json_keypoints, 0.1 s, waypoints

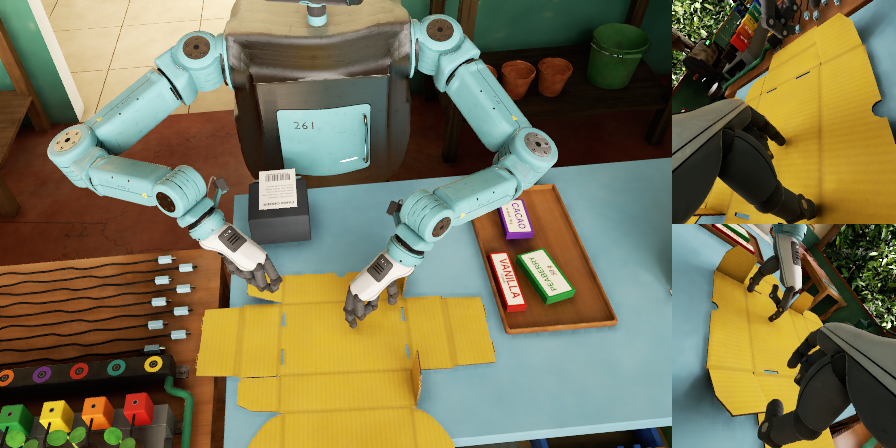R 513 -146 918, 7 8 -99, 62 77 11, 29, tips 16 17 107, 16 77 108, 6 44 74. L 559 55 876, 2 -1 -100, -52 85 -2, 51, tips 12 1 124, 14 -86 126, 6 -43 73. Base. Camera 1199 -13 1796, -68 2 -73, 7 100 -4
{"right": {"points": [504.2, -155.9, 1037.2, 497.4, -165.2, 915.3, 527.9, -127.5, 920.5], "thumb": [15.8, 16.7, 106.6], "index": [16.0, 77.4, 107.7], "middle": [6.0, 43.5, 74.4]}, "left": {"points": [556.9, 56.4, 996.4, 540.9, 85.3, 875.7, 577.8, 24.9, 877.1], "thumb": [11.7, 1.3, 123.6], "index": [13.6, -85.5, 125.5], "middle": [6.1, -43.3, 73.1]}, "base": [0.0, 0.0, 0.000]}

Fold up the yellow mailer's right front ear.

{"right": {"points": [507.1, -155.1, 1035.9, 499.6, -164.0, 914.0, 529.6, -126.7, 918.9], "thumb": [16.7, 17.0, 106.8], "index": [15.5, 77.2, 107.1], "middle": [6.0, 43.4, 74.9]}, "left": {"points": [556.9, 56.1, 973.4, 542.6, 80.1, 853.5, 570.9, 32.0, 853.4], "thumb": [15.7, -6.7, 124.6], "index": [15.1, -88.2, 125.2], "middle": [6.1, -43.3, 70.1]}, "base": [0.1, 0.3, 0.001]}
